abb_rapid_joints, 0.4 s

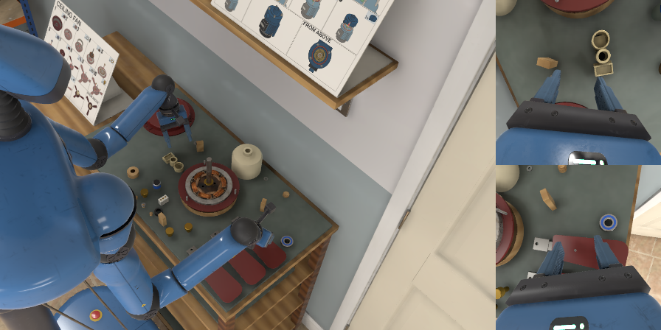R joints 9 1 113 16 -83 154, 542 -232 875, 53 18 -83, 32 -95 -1, 58. L joints 9 25 84 17 -109 64, 580 236 869, 3 -27 -96, -92 36 -13, 65. Torso joints 666. Base. Camera -131 -797 2284, 45 44 -78, 75 -66 6
T_ROB_R: MoveAbsJ [9.5,0.8,112.6,15.7,-83.0,154.2], vmax, fine, tool0;
T_ROB_R: g_MoveTo 57.8;
T_ROB_L: MoveAbsJ [9.3,24.9,83.7,16.8,-108.6,63.8], vmax, fine, tool0;
T_ROB_L: g_MoveTo 64.9;
Set_torso [666.4];
Set_base [0.0,0.0,0.0];

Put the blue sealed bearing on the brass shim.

T_ROB_R: MoveAbsJ [12.2,10.1,98.5,13.0,-77.0,158.0], vmax, fine, tool0;
T_ROB_L: MoveAbsJ [9.3,24.9,83.8,16.8,-108.6,63.8], vmax, fine, tool0;
Set_base [0.1,-0.1,0.0];
